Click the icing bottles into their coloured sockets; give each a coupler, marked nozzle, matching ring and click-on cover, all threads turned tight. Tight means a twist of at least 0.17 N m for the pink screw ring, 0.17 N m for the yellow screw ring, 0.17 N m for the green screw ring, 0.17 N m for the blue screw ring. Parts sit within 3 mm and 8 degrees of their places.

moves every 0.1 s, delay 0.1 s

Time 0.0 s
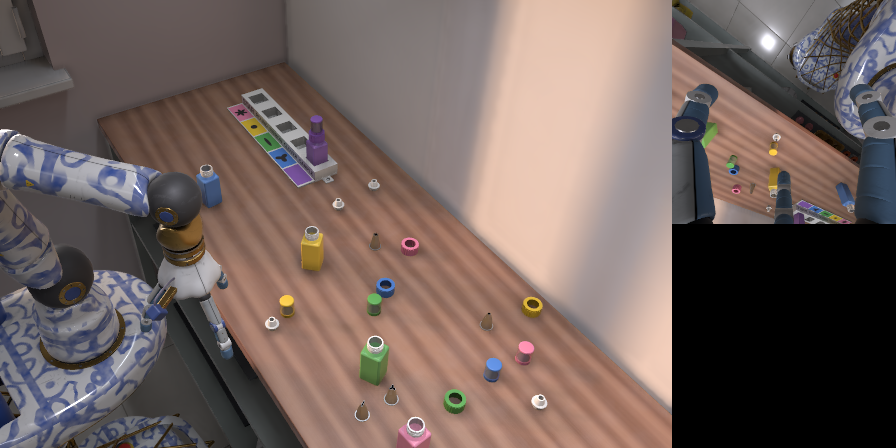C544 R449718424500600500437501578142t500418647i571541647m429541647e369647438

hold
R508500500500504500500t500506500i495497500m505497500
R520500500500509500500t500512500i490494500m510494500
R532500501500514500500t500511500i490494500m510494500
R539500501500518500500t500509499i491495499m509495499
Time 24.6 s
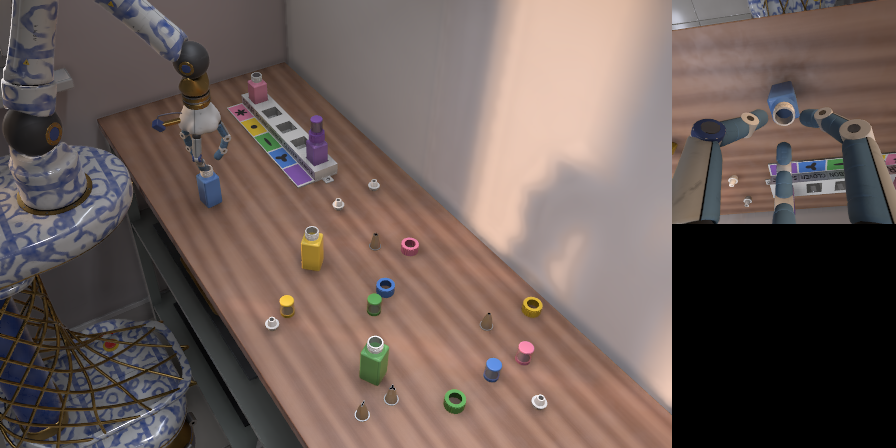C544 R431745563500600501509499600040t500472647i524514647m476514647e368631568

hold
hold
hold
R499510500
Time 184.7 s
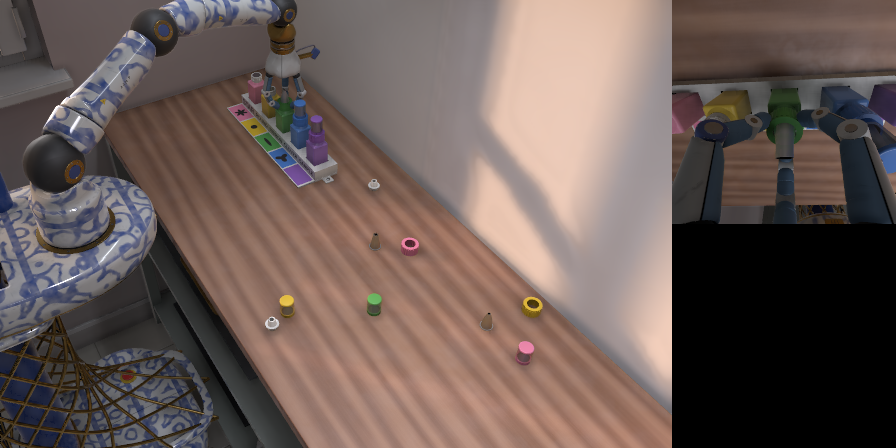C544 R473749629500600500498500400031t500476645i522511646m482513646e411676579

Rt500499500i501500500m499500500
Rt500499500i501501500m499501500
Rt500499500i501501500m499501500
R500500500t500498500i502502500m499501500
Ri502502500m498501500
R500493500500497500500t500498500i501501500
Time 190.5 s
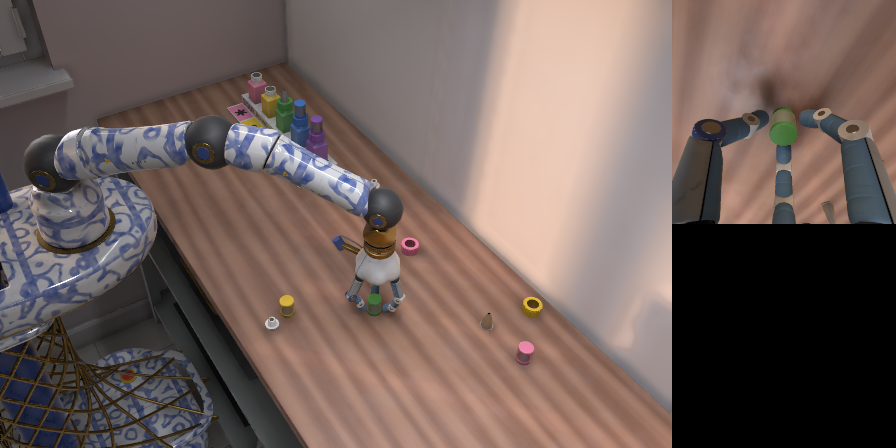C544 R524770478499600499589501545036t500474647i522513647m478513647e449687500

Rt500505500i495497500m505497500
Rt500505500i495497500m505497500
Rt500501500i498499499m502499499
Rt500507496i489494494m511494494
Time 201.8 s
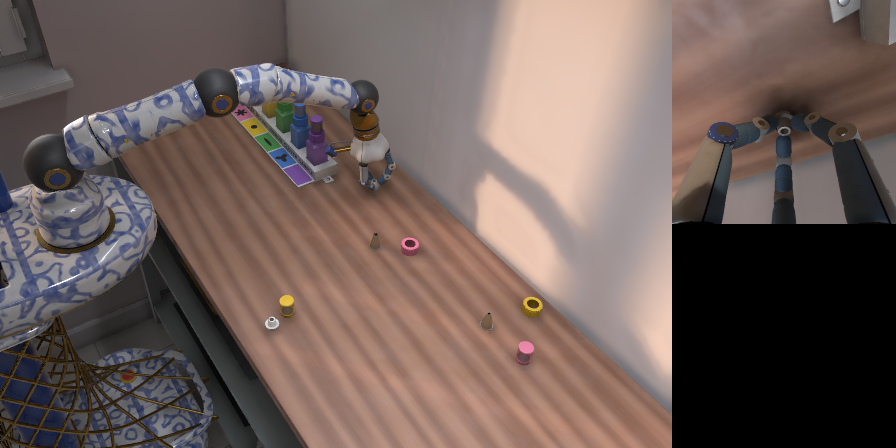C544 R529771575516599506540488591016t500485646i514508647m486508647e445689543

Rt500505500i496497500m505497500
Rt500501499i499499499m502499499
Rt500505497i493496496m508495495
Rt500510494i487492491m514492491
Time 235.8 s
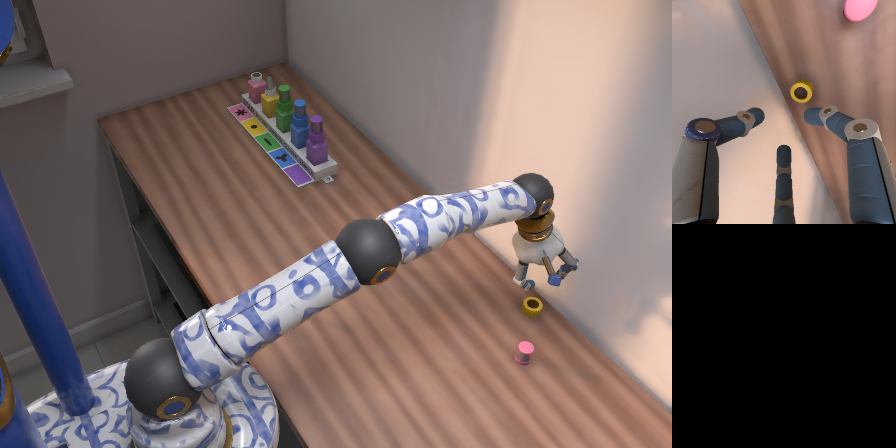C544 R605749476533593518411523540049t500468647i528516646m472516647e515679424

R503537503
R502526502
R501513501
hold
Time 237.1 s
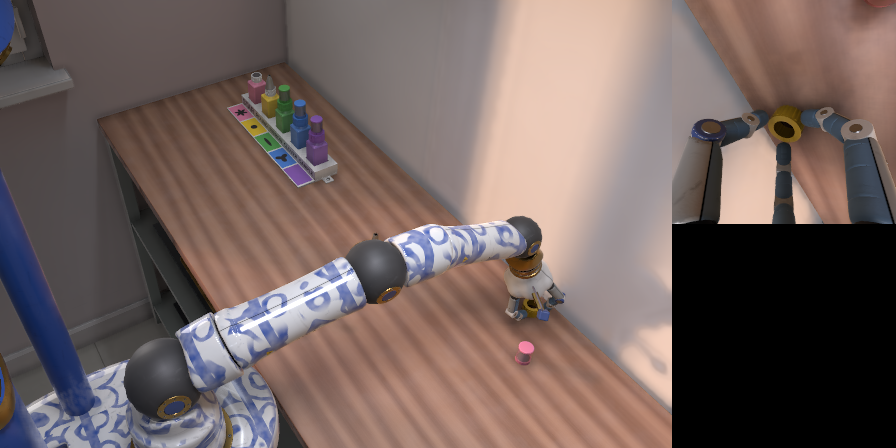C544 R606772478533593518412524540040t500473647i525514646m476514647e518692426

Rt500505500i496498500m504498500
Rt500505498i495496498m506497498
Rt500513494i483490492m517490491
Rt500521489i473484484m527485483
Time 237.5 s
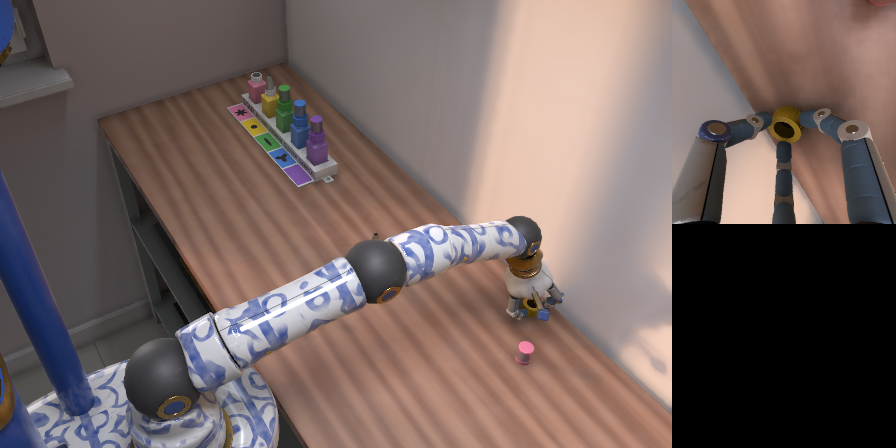C544 R606771478533593518412524540034t500477647i523513647m478513647e518692426

Rt500522489i472483482m527485483
Rt500516492i476487486m522490488
R500502500499500500500i475487486m523489487
Rt500517492i474486485
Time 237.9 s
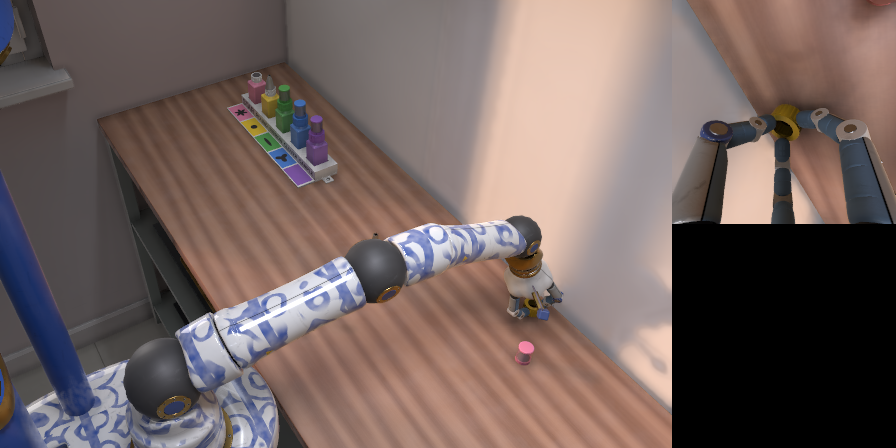C544 R606771478533593518412524540026t500482645i521511646m481508644e518692426

Rt500518491i473486484m525489486
R499500499t500519490i472485483m526489485
R497492500500497501500
R493482502499494501500
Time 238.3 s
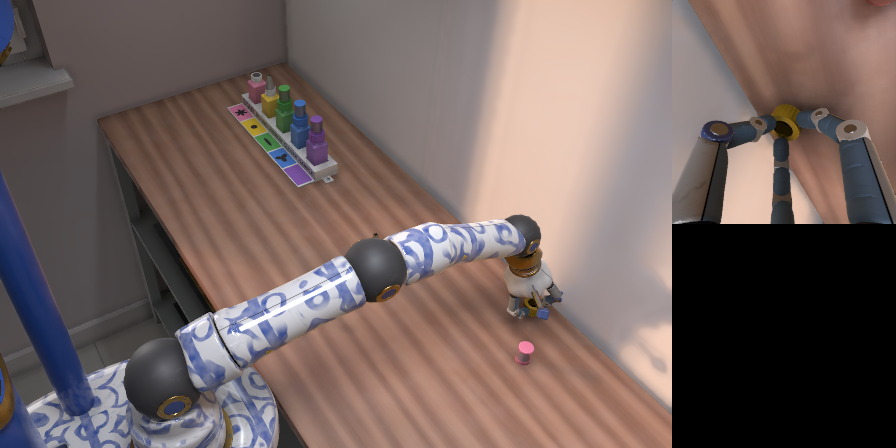C544 R606771478533593518411524540026t500482645i521511646m481507645e518692426

R483470505499491501500
R473464509499488501500
R467462510499487501500
R465462511499486501500
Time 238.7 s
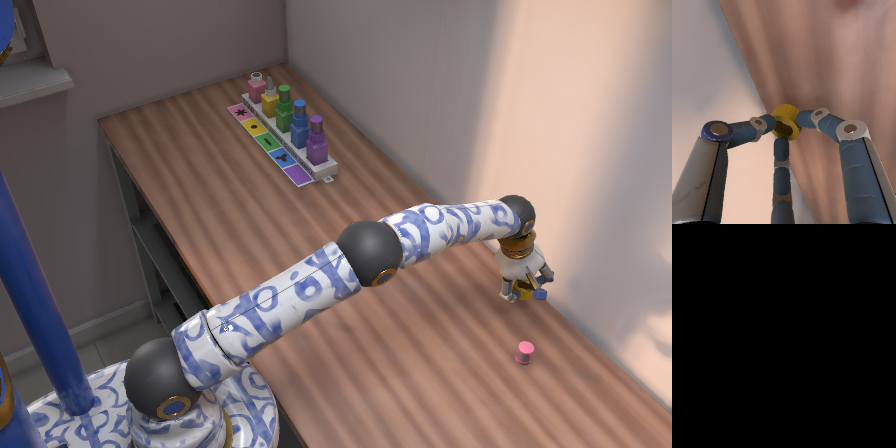C544 R597758481529593521406524526026t500482645i521511646m482507645e515681424

R464462511500486501500
R463462511500487501500
R462463512500487501500
R462463513500486501500
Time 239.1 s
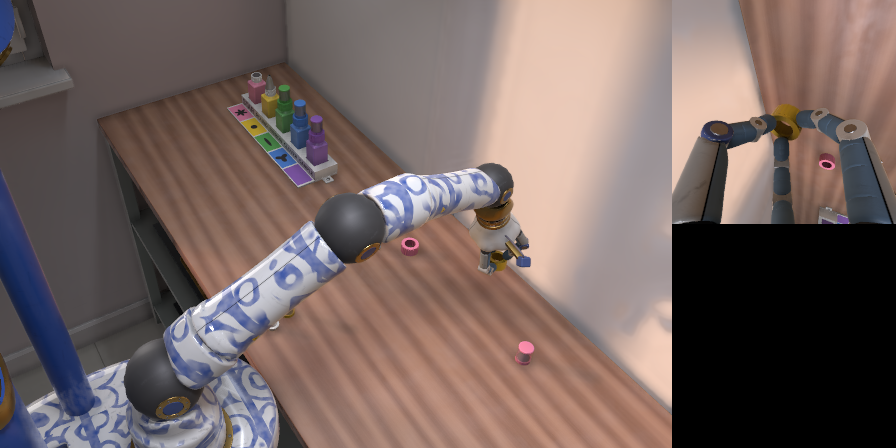C544 R582743486525593526403524508026t500482645i521511646m482507645e508664420

R463464512500486501500
R463464511500486501500
R463466512501486501500
R464469512501487501500
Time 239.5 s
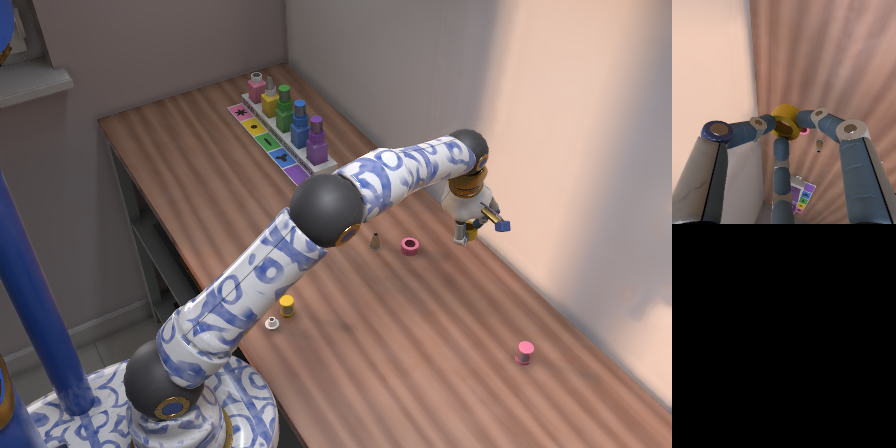C544 R566728492519593530403523489026t500482645i521511646m482507645e500653417

R470478510501488500500
R477487507501490500500
R488495504501494500500
hold
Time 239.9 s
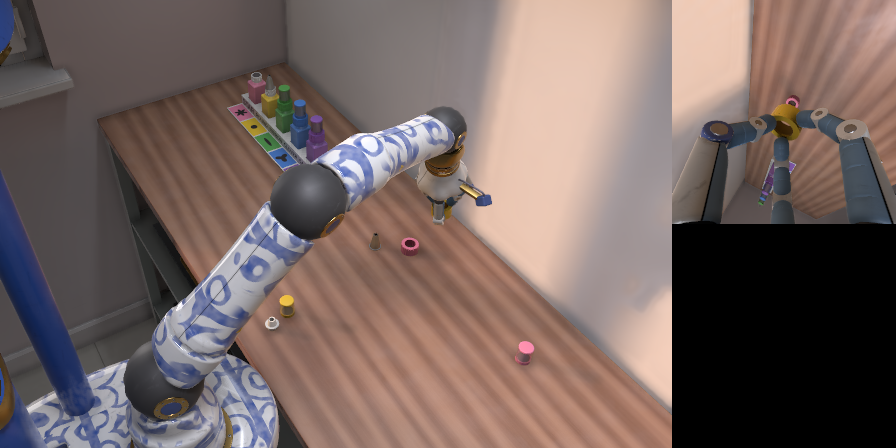C544 R555720496514593534406524474026t500482645i521511646m482507645e494647414

hold
R501500500500500501500
hold
hold
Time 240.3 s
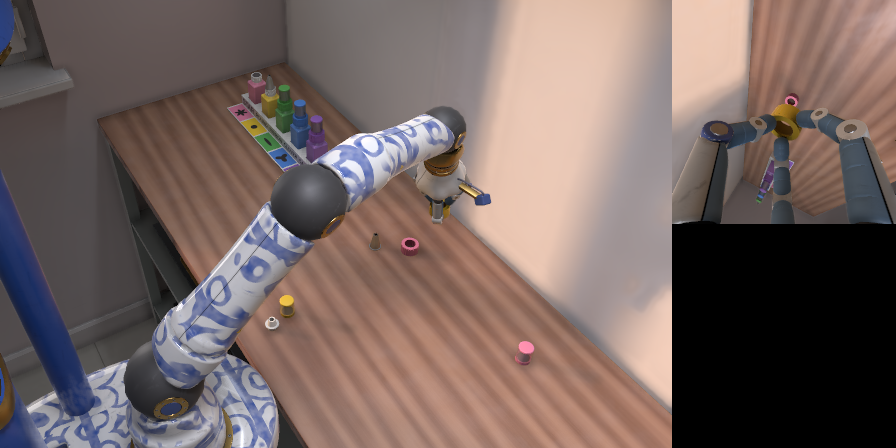C544 R555720496514593534407523473026t500482645i521511646m482507645e494647414

hold
B500502500
B500506500
R499500500 B500510500
B500514500
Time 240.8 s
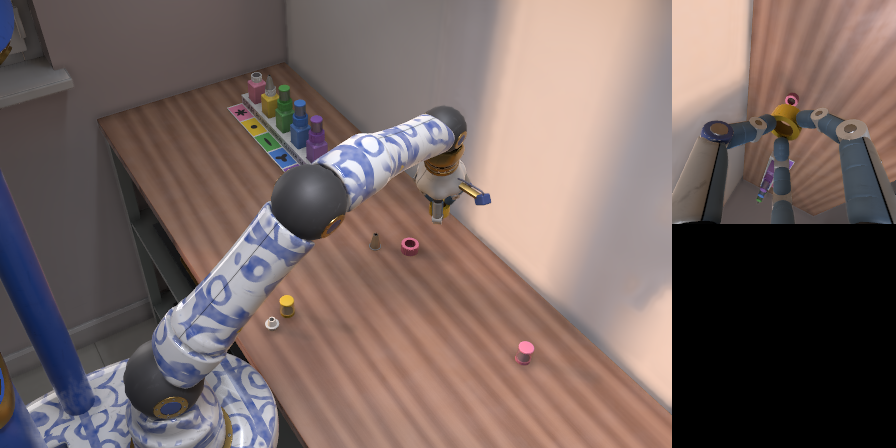C544 R554720497513593534407523473026t500482645i521511646m482507645e494647415

B500518500
B500522500
B500526500
B500529500
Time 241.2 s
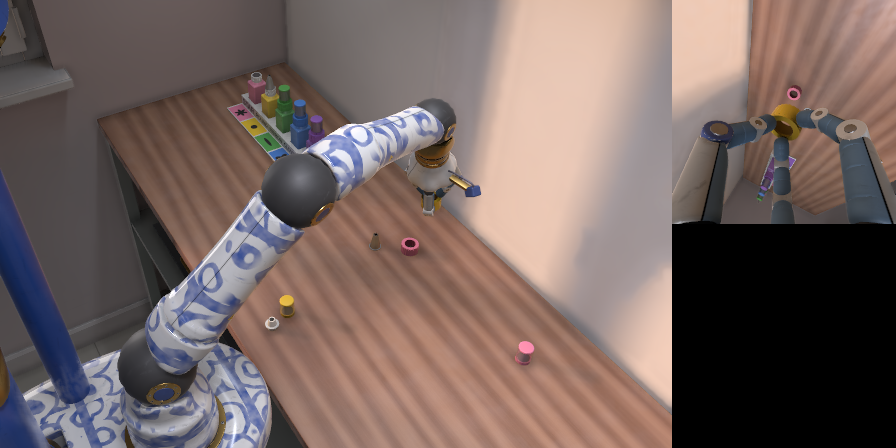C544 R551720503513593534407523473026t500482645i521511646m482507645e490647421

B500533500
B500536500
B499540500
B499542500
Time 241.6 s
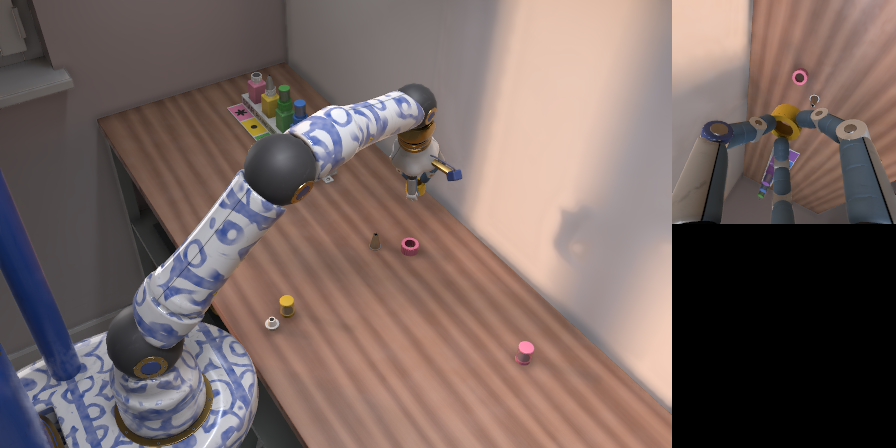C544 R542720516513593534407523473026t500482645i521511646m482507645e481647436

B500545500
B500548500
B500550500
B500553500
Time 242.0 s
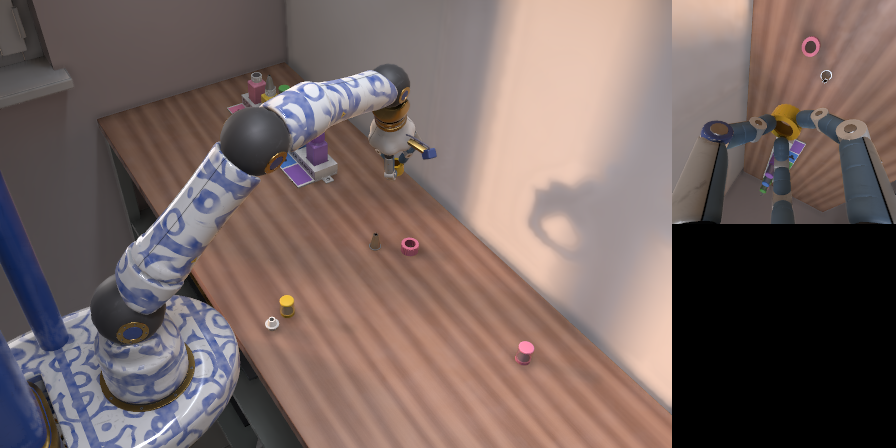C544 R534720531513593534407523473026t500482645i521511646m482507645e474647448

B500554500
B500556500
B500557500
B499558500
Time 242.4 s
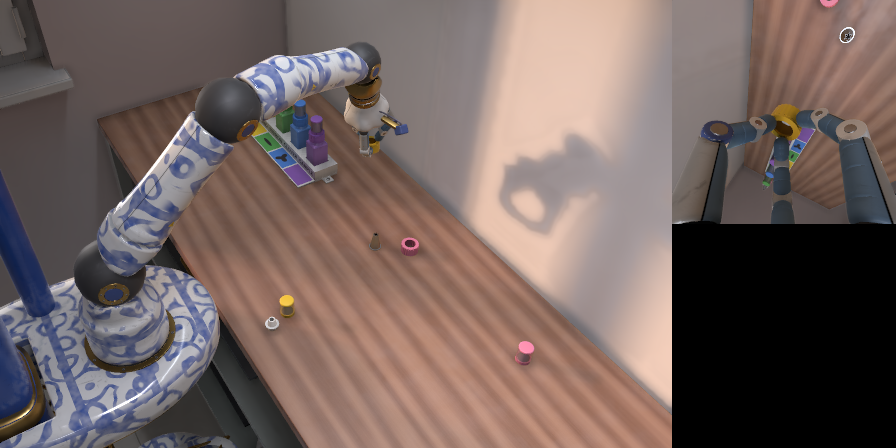C544 R522720550513593534407523473026t500482645i521511646m482507645e462647468

B499558500
B500559500
B500559500
B500559500
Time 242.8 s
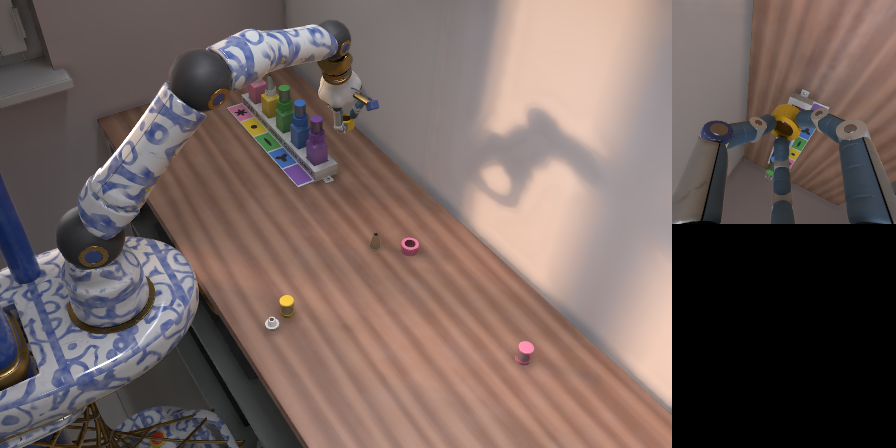C544 R509720571513593534407523473026t500482645i521511646m482507645e449647489

B500557500
B500557500
B499556500
B499554500
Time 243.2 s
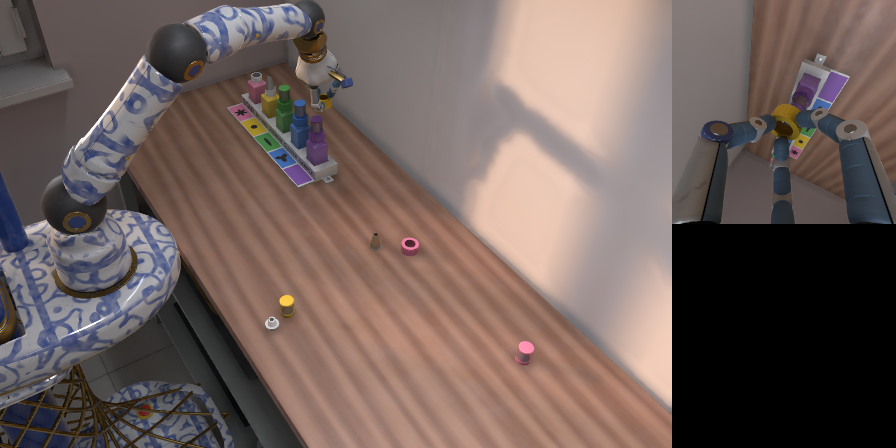C544 R497720592513593534407523473026t500482645i521511646m482507645e437647510

B500553500
B500551500
B500549500
B500547500
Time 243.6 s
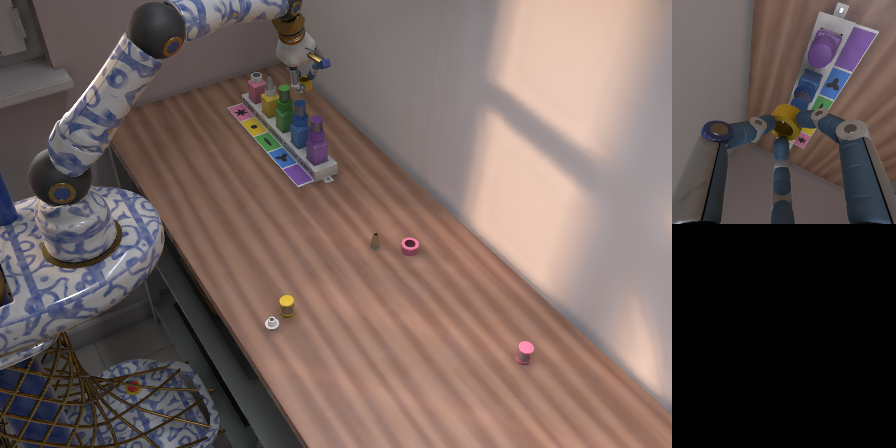C544 R485720611513593534407523473026t500482645i521511646m482507645e425647529

B500544500
B500540500
B500537500
B500534500
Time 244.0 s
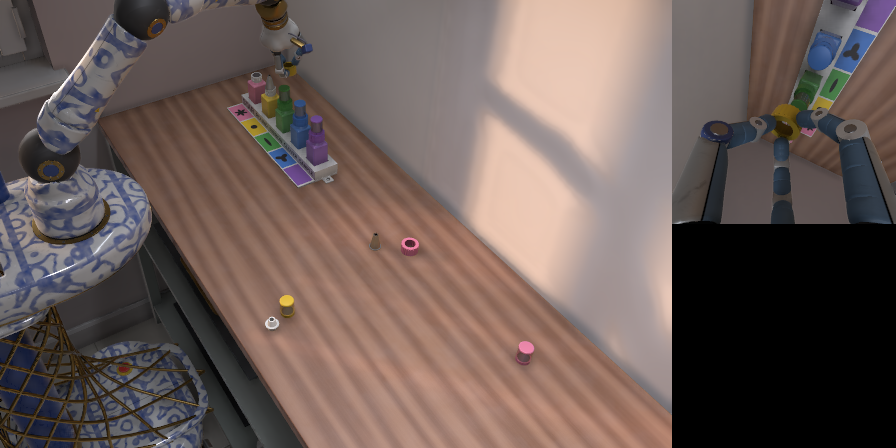C544 R475720627513593534407523473026t500482645i521511646m482507645e415647545

B499531500
B499527500
B500523500
B500519500
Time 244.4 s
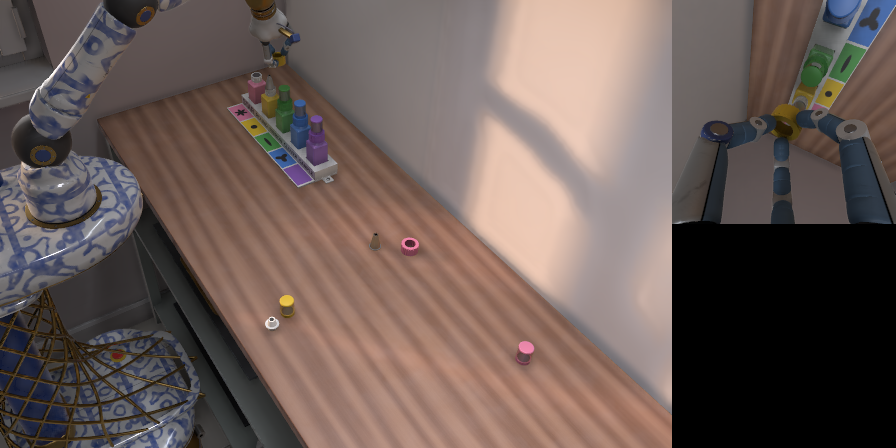C544 R468720639514593534407523473026t500482645i521511646m482507645e407647558

B500515500
B500511500
B500507500
hold
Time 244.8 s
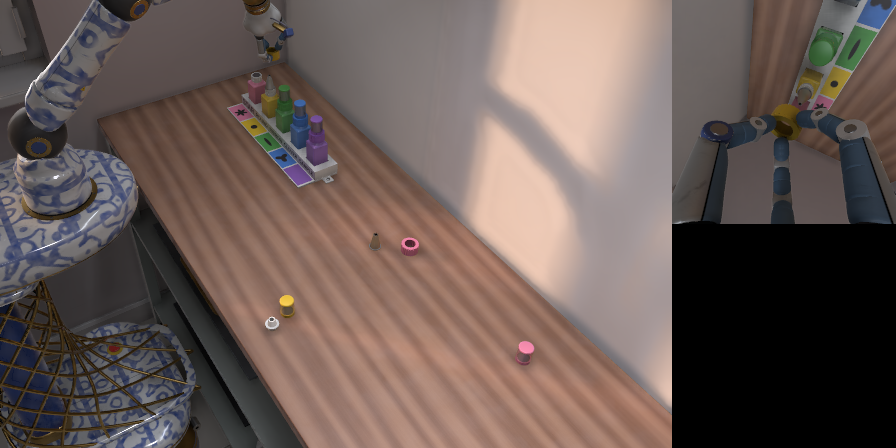C544 R465720644513593534407523473026t500482645i521511646m482507645e405647562

hold
hold
hold
hold
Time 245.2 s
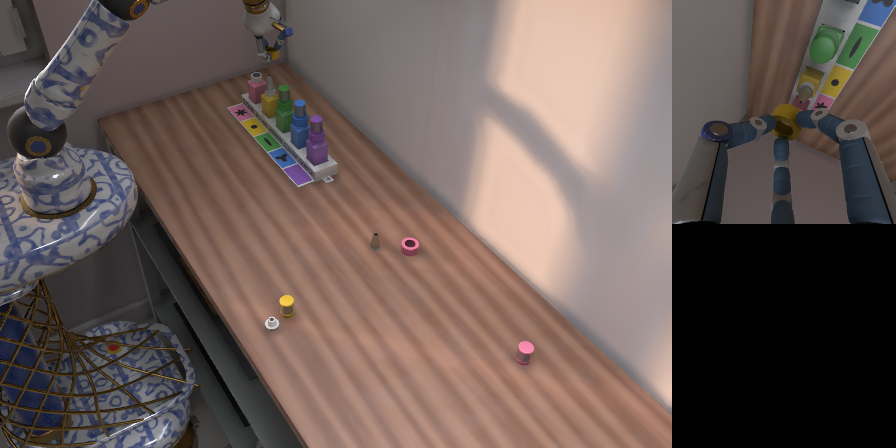C544 R465720644513593534407523473026t500482645i521511646m482507645e405647562

R499504501
R498509503
R497519505
R497525505
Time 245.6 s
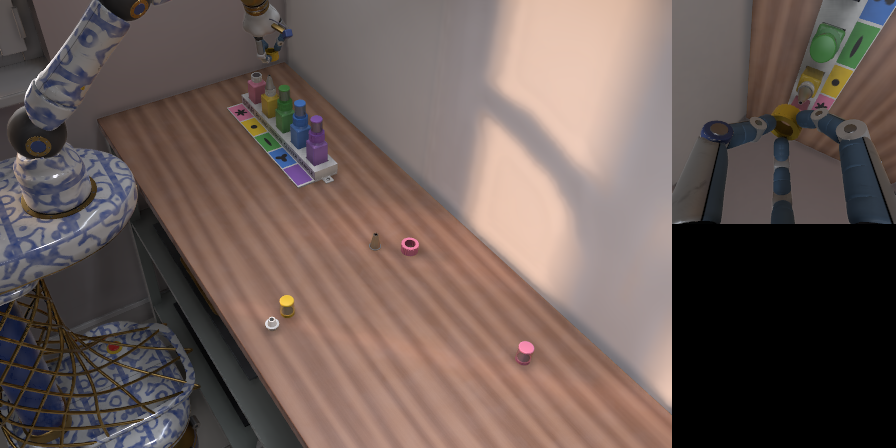C544 R464722645513593534407523473026t500482645i521511646m482507645e405647563

R498524504
R498518503
R498509501
R499503500
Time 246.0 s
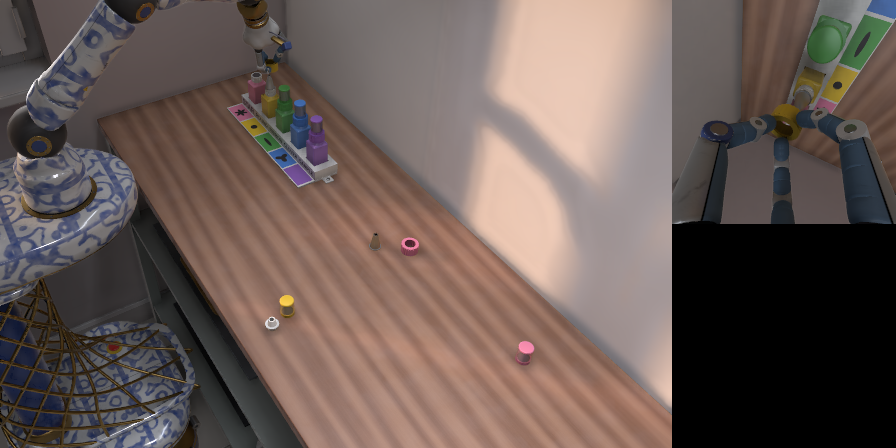C544 R464731647513593534407523473026t500482645i521511646m482507645e407650564

hold
hold
R500501497504499503500
R499504494508498506500
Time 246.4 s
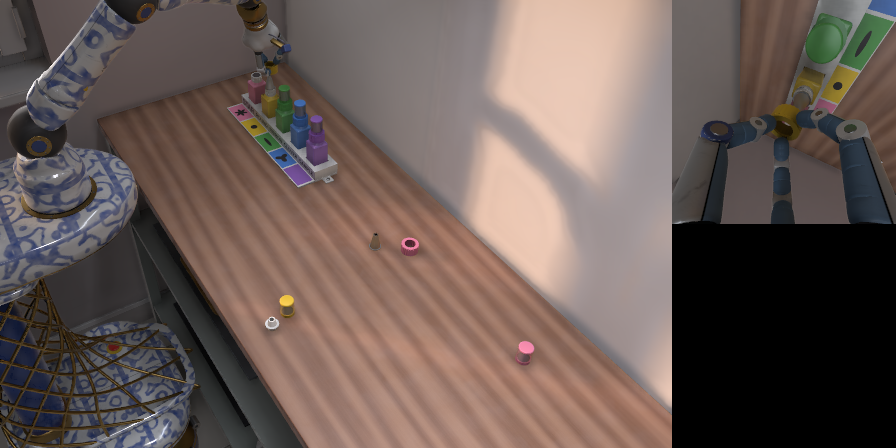C544 R463732647513593535407523473026t500482645i521511646m482507645e407650565

R500511494507496505500
R500519497503494502500
R500521500501493500500
R500519500500493500500
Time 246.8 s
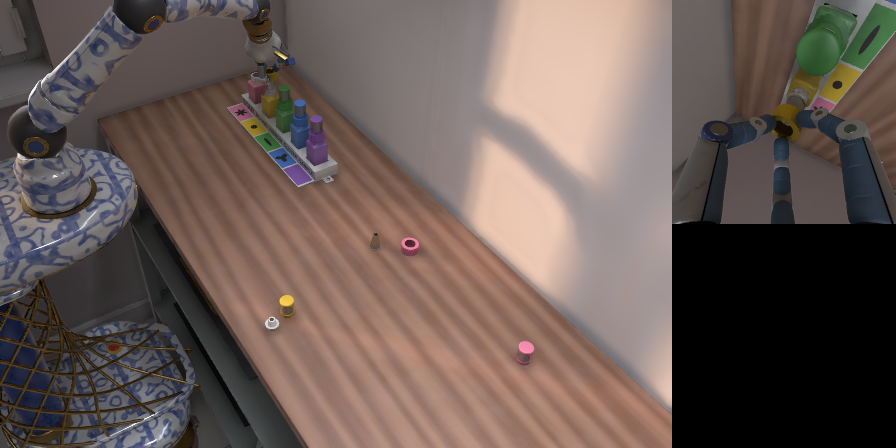C544 R463738645506591542407520469026t500482645i521511646m482507645e412652559

R500516499500493500500
R501514500500493500500
R501512500500495500500e511511496
R500511499500497500500e510510496
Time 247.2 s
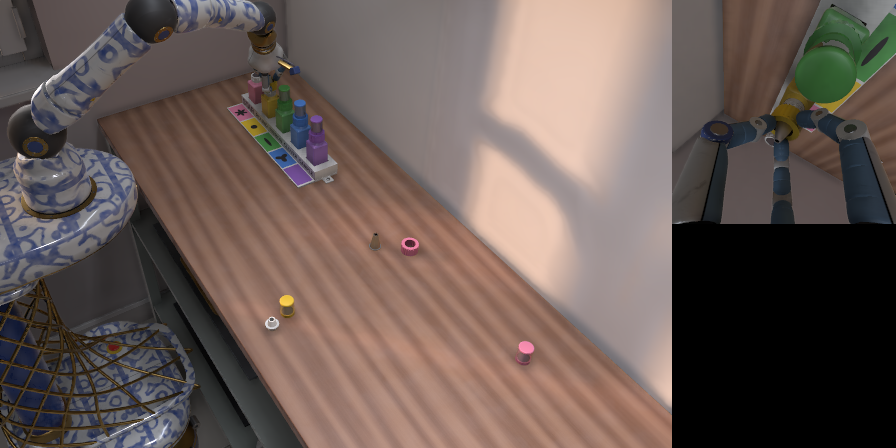C544 R463744645502591542411521459026t500482645i521511646m481507645e416657559

R500511500
hold
hold
R500501501
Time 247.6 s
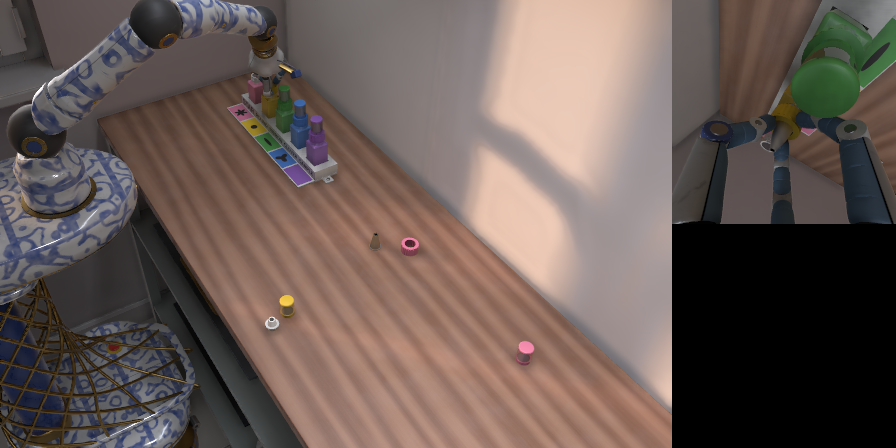C544 R463747645501591542412521458025t500482645i521511646m482507645e418659558

Rt500512494i479490489m518493489
R500500500t500498499i494498497m503502497
Rt500488502i505504501m492508501
R500501501494498500500t500486502i507505501m490510501
R500501502488496499500t500485503i507506501m489509502
R500502504485495498500t500493501i504503501m495504501
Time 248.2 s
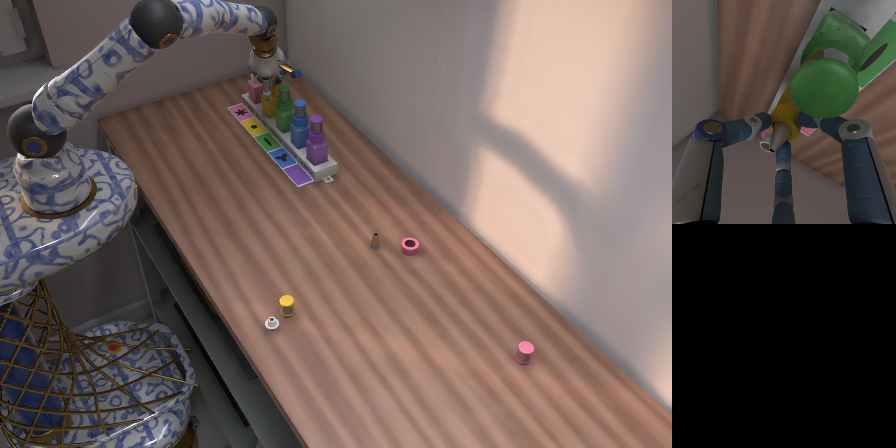C544 R463747645500592539412519456038t500473646i524513646m477513646e418660559

R500501503485496498500t500499500
R500501502485496498500m500499500
R500501502485495499500i499500500
R500502502485495499500t500501500
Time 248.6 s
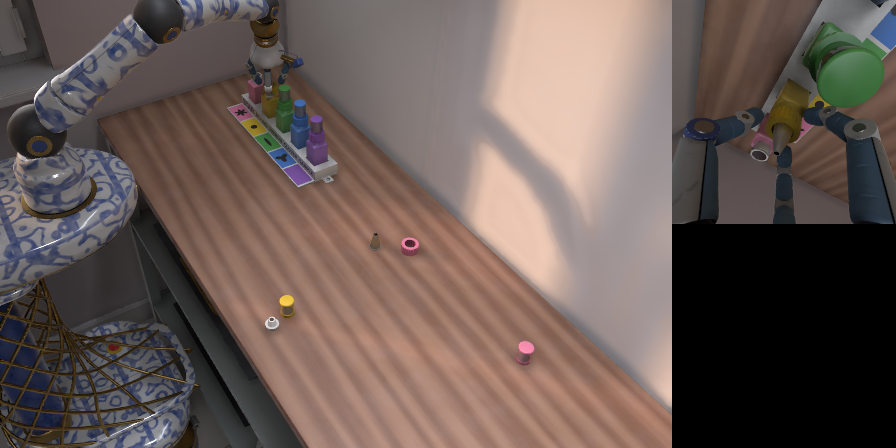C544 R463748646500598519416510447049t500467647i528516647m472517646e416664571

R500502502486496499500
R500501502491497499500
Rt500502500i497498500m502499500
R500499499499500500500t500505500i495497500m504498500
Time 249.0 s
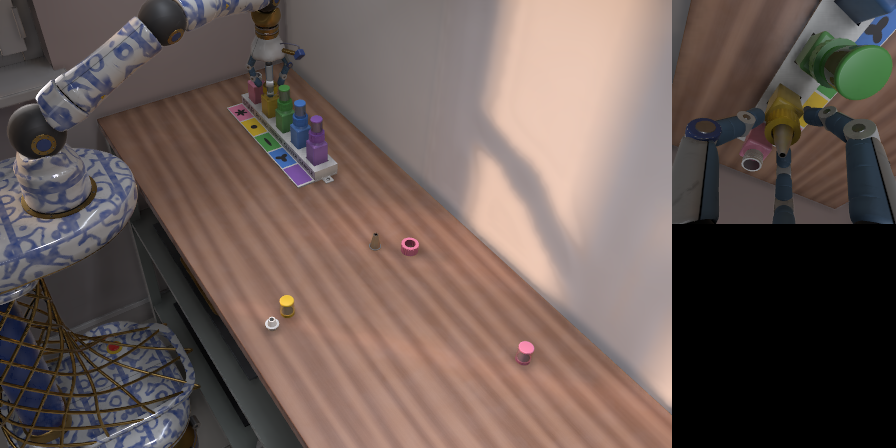C544 R463748646500600501419501442048t500468647i528516647m472516646e415671581

hold
R500499501t500505500i495497500m504498500
Rt500505500i495497500m504498500
Rt500505500i495497500m504498500
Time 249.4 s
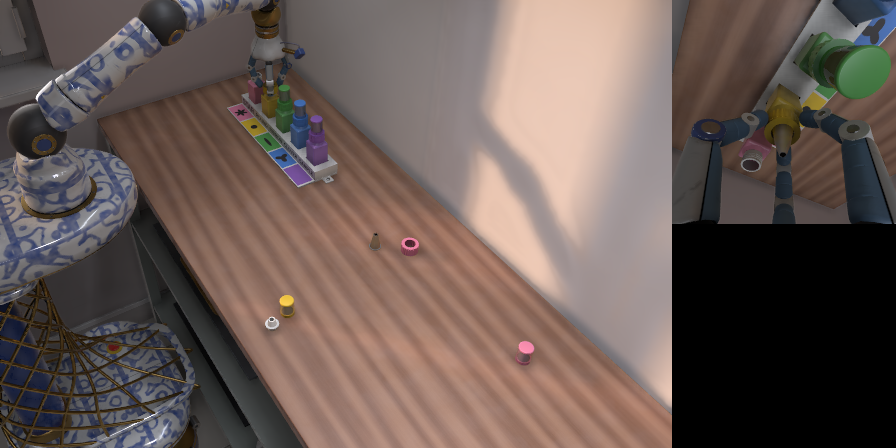C544 R463748646500600500419500442039t500473647i523514647m476514646e415671582

Rt500501500i499499500m501500500
R500501500t500509496i488493494m511493495
R500502500t500518491i478487487m522487488
Rt500524488i471483481m529483483
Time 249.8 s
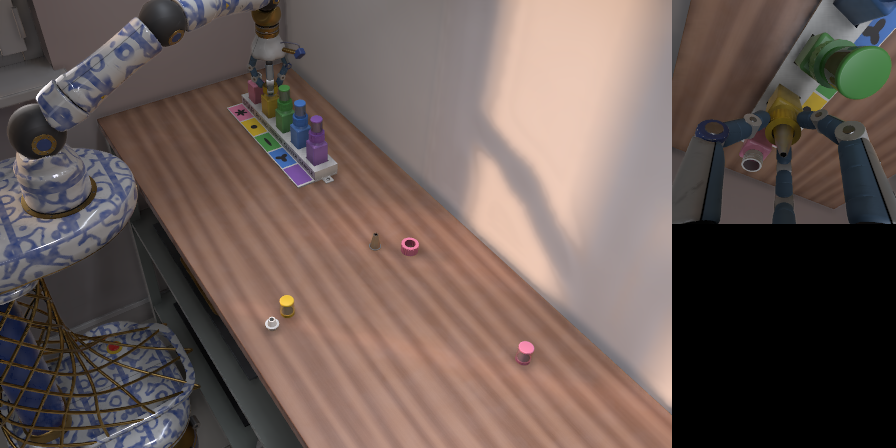C544 R463748646500600500419500442034t500475647i520512647m477513646e415672582

Rm528484483
Ri473483482
hold
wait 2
R499500499500511500500
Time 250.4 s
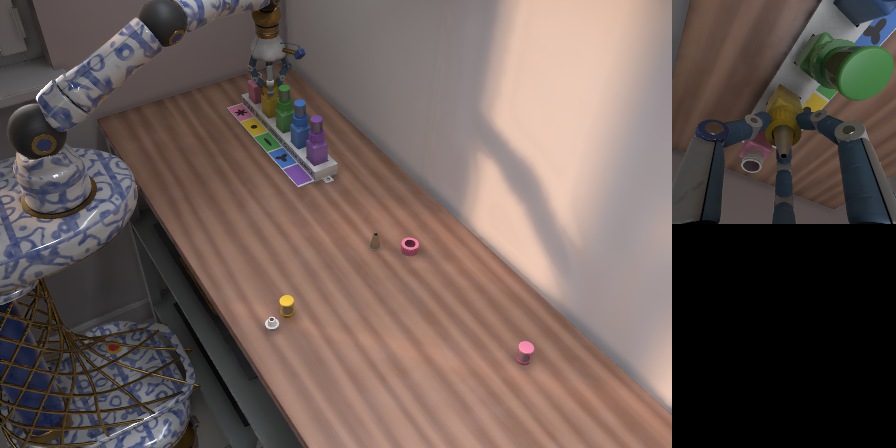C544 R463748646500600500419500442032t500476646i519512646m478512646e415672582

R499500499500525500500
R500501500499540500500
R500501500499551500500
R500501500499557500500
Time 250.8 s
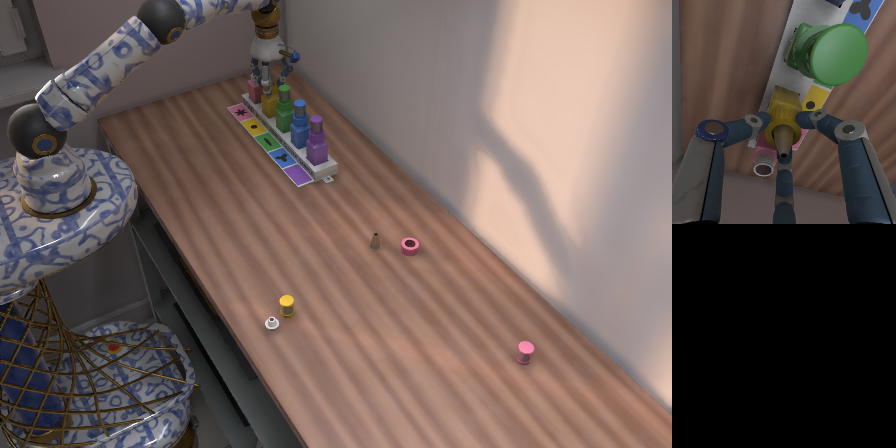C544 R463748646500600500405500470032t500476646i520511646m479513645e414671583

R500501499499557501500
R500501499499558501500i471485482m525483484
R500501499499558500500
R500501499499558500500
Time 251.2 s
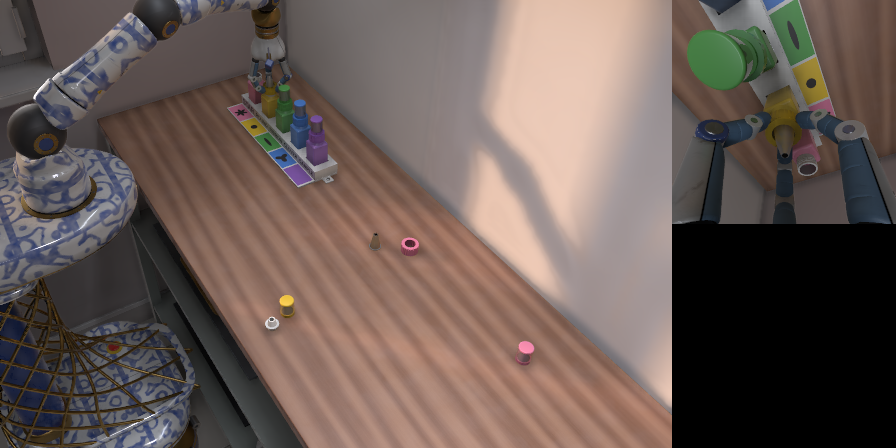C544 R463749646500600500419500559031t500476646i520511646m479513645e411669586

R501501499499557500500
R501501499499557500500
R501501499499557500500
R501501499499558501500
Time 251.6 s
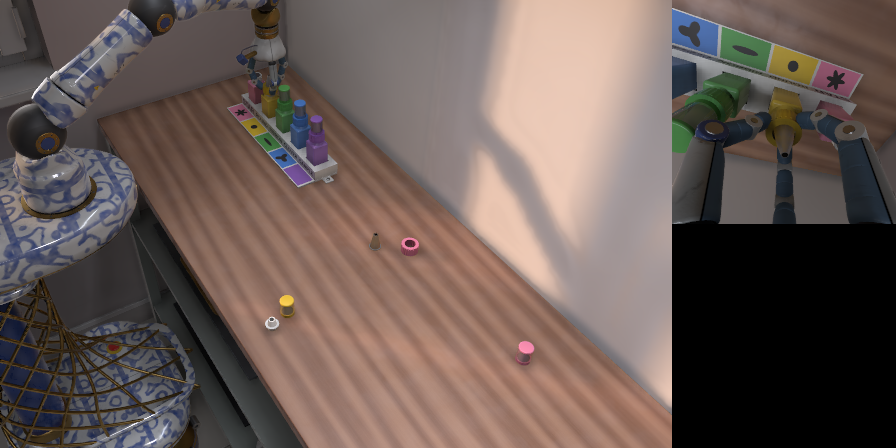C544 R463749646500600500478500598031t500477646i520511646m479513645e409669588

R501501499499557501500
R500501499499557500500
R500501499499557500500
R500501499499557500500
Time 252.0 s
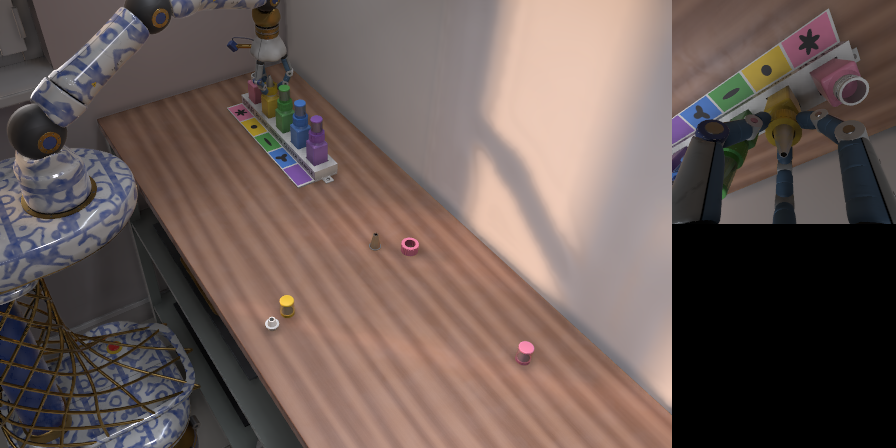C544 R463749646500600500566500575031t500476646i520511646m479513645e405669592

R501501498499558501500
R500501498499558501500i471486482m524482485
R500501498499558500500
R500501498499558500500
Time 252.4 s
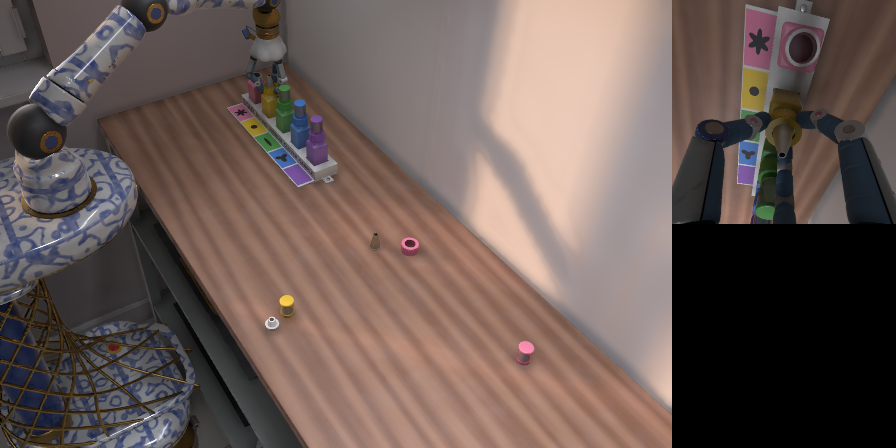C544 R463749646500600500599500513031t500476646i520511646m480513645e404669594

R500501499499558500500
R500501498499557501500
R500501498499557501500
R500501499499557500500
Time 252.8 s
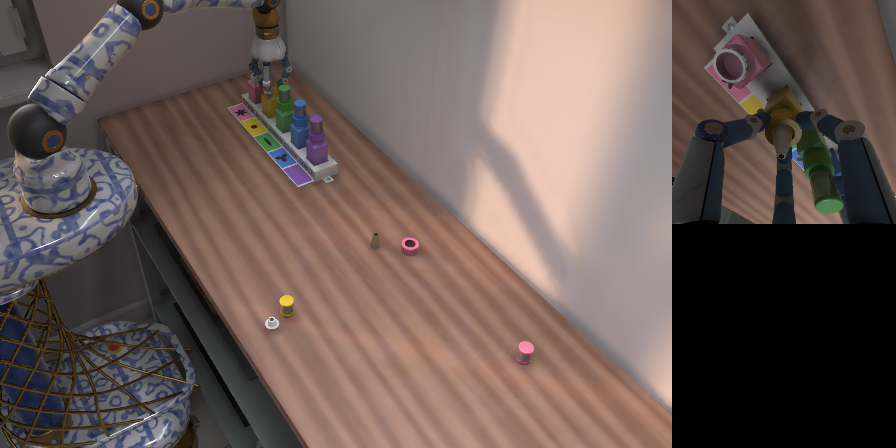C544 R463749646500600500576500435031t500476646i520511646m479513645e401670596

R499501499499557500500
R499501499499558500500
R500501499499557501500
R500501499499557501500
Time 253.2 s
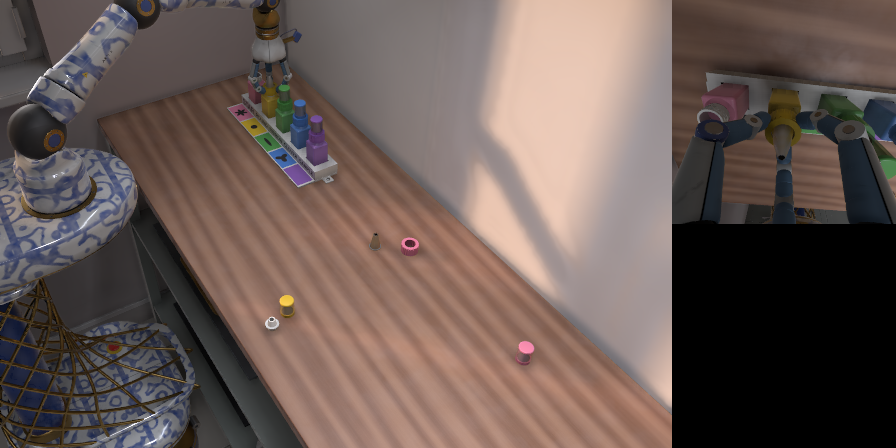C544 R463749646500600500504500400031t500476646i520511646m479512645e399671599

R500501499499556500500t500517492i478490488m519486489
R500501500499547500500t500506498i492496497m507495497
R500501500499533500500t500499500i501500500m501500500
R500501500500518500500t500499500i501500500m500501500
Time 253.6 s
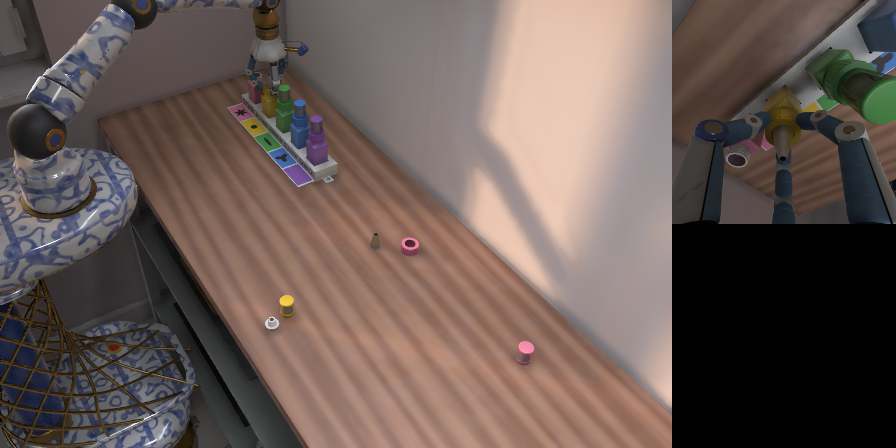C544 R463749646500600500433500426032t500476646i520512646m478512646e397672601

Rt500498500i501500500m499500500
Rt500498500i501501500m498500500
Rt500497500i502501500m498500500
Ri502501500m498501500
